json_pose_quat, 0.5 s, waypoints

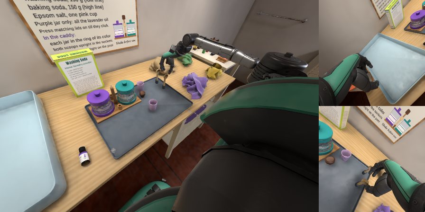R 533 -525 142, -1 1 -100, 100 6 -1, 34, tips 15 22 124, 24 71 126, 6 71 125, -10 40 66, -21 39 59. L 407 386 298, -1 -1 -100, -97 26 1, 29, tips 15 -17 124, 15 -78 125, 6 -44 74, -10 -40 66, -22 -39 59. Base. Head -42 42. Camera 116 -56 494, 46 -50 -73, -66 -74 8
{"right": {"position": [0.533, -0.525, 0.142], "rotation": [0.004, -0.685, -0.728, 0.000], "gripper": 0.034, "thumb": [0.015, 0.022, 0.124], "index": [0.024, 0.071, 0.126], "middle": [0.006, 0.071, 0.125], "ring": [-0.010, 0.040, 0.066], "little": [-0.021, 0.039, 0.059]}, "left": {"position": [0.407, 0.386, 0.298], "rotation": [0.008, 0.608, -0.794, 0.001], "gripper": 0.029, "thumb": [0.015, -0.017, 0.124], "index": [0.015, -0.078, 0.125], "middle": [0.006, -0.044, 0.074], "ring": [-0.010, -0.040, 0.066], "little": [-0.022, -0.039, 0.059]}, "base": [0.000, 0.000, 0.000], "head": [-0.733, 0.734]}

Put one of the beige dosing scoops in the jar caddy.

{"right": {"position": [0.533, -0.526, 0.106], "rotation": [0.003, -0.685, -0.728, 0.000], "gripper": 0.032, "thumb": [0.015, 0.023, 0.125], "index": [0.023, 0.071, 0.126], "middle": [0.006, 0.070, 0.125], "ring": [-0.011, 0.040, 0.066], "little": [-0.021, 0.039, 0.060]}}
